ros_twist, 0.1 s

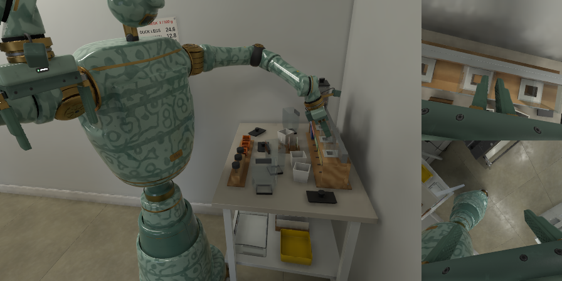R 250 -341 456, 0 0 -100, 0 -100 0, 110. L 525 462 156, 39 17 -91, 39 -92 0, 14. Base. Camera 730 -490 610, -58 68 -45, 79 61 -10

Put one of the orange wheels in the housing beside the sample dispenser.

right_twist: {linear: {x: 0.000, y: 0.000, z: 0.000}, angular: {x: 0.00, y: 0.00, z: 0.00}}
right_gripper: {position: 0.110}
left_twist: {linear: {x: -0.104, y: -0.019, z: 0.105}, angular: {x: 0.01, y: 0.04, z: 0.00}}
left_gripper: {position: 0.014}
cmd_vel: {linear: {x: 0.000, y: 0.000}, angular: {z: 0.00}}
